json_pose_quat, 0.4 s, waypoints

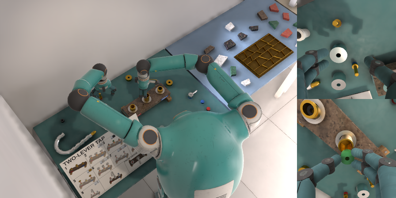R 431 145 139, 1 -1 -100, -93 36 -1, 16, tips 0 -18 145, 12 16 146, -12 15 146. L 484 359 112, 0 0 -100, 0 -100 0, 63, tips 0 40 145, 12 -39 147, -12 -40 147. Base. Camera -454 367 1545, 51 -14 -85, -26 -97 1
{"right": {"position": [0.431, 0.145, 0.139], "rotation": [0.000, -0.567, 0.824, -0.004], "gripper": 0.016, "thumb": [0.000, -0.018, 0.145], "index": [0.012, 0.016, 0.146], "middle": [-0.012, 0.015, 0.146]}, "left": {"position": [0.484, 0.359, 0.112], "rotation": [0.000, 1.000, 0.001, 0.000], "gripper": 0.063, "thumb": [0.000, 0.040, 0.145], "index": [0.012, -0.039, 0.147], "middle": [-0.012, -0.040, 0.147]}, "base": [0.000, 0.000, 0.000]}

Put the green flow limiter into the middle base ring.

{"right": {"position": [0.433, 0.144, 0.138], "rotation": [0.001, -0.567, 0.824, -0.005], "gripper": 0.001, "thumb": [0.000, -0.009, 0.142], "index": [0.012, 0.010, 0.144], "middle": [-0.012, 0.009, 0.144]}, "left": {"gripper": 0.064, "thumb": [0.000, 0.041, 0.145], "index": [0.012, -0.040, 0.147]}}
